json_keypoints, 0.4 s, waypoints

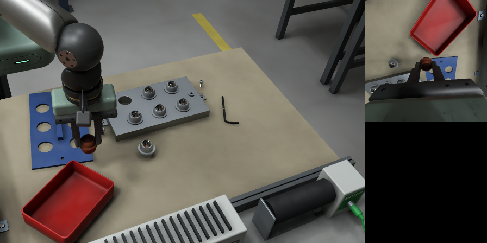R 578 179 95, 0 0 -100, -17 -98 0, 29. Camera 1154 51 751, -60 36 -71, 42 90 9
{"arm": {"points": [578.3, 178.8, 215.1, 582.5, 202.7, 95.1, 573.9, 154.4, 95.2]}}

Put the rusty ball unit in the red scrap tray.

{"arm": {"points": [646.0, 119.6, 215.0, 648.0, 129.2, 94.9, 644.5, 109.2, 95.0]}}
